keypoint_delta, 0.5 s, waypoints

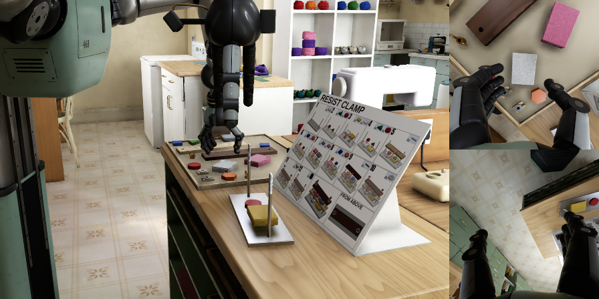R 11 118 624, 0 100 0, 5 0 100, 126, tips 0 -75 145, 23 74 147, 0 74 147, -23 74 147. L -4 377 1293, 11 97 23, 91 0 -42, 70, tips 0 45 145, 23 -43 146, 0 -43 146, -23 -43 146. Base. Camera 461, 0 28 96, 100 0 0

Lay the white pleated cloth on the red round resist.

R501500500t500500500i500500500m500500500r500500500 L500553502505498501498498506t500500500i500500500m500500500r500500500 B500500500
